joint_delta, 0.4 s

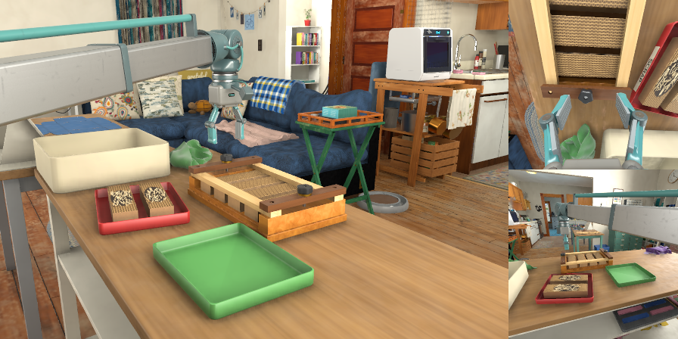R joints -29 96 252 252 0 -96 114, 890 465 950, 0 0 -100, -100 -8 0, 71. Torso joints 591. Camera 332 -503 1179, 53 80 -27, 83 -55 0

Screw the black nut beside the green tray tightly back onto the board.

R530536466466501465412525
